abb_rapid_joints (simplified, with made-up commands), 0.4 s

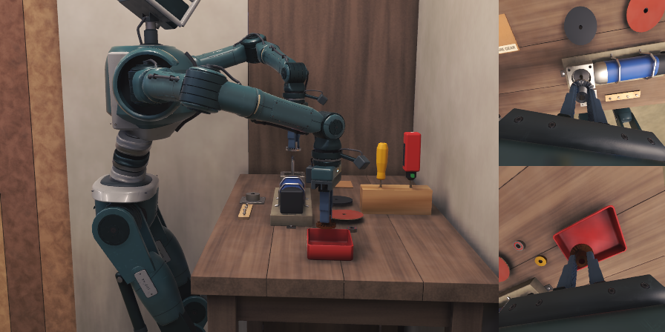R joints 94 65 -110 91 -88 73 -135, 468 -395 78, 1 1 -100, -34 -94 -1, 20. L joints 109 22 -110 100 106 -75 44, 437 58 178, 0 0 -100, -47 -88 0, 20. Torso joints 434. Base. Camera 261 -1748 448, 2 98 -18, 100 -2 0
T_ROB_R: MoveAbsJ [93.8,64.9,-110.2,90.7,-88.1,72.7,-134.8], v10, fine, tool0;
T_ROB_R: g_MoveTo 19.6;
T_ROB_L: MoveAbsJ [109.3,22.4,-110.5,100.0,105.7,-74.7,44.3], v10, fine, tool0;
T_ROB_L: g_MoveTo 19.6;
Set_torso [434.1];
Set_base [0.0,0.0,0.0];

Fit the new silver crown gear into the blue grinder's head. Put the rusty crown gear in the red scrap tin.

T_ROB_R: MoveAbsJ [93.8,64.9,-110.1,90.8,-88.1,72.8,-134.7], v10, fine, tool0;
T_ROB_R: g_MoveTo 0.0;
T_ROB_L: MoveAbsJ [107.9,22.7,-111.4,100.9,103.9,-73.3,45.1], v40, fine, tool0;
T_ROB_L: g_MoveTo 0.0;
Set_base [0.1,0.0,0.0];
